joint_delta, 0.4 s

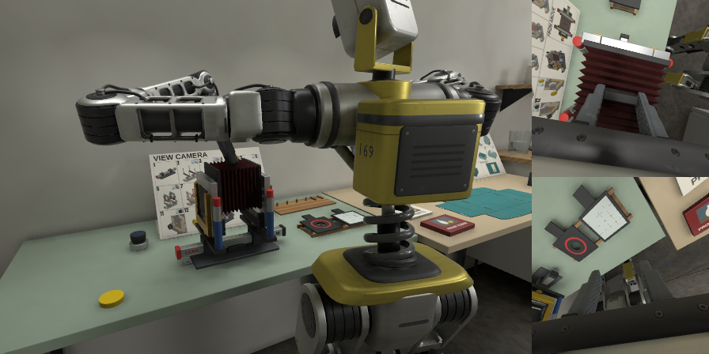R joints 106 33 -111 68 -59 98 44, 485 -220 261, -34 7 -94, -20 -98 0, 54. L joints 75 86 -59 127 -69 86 -34, 328 277 294, 8 -35 -93, -97 -24 1, 43. Torso joints 466. Base. Camera -525 354 450, 95 -20 -24, -21 -98 -1

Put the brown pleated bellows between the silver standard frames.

R500500500501500500500500 L484507490509481479494490 B500500500
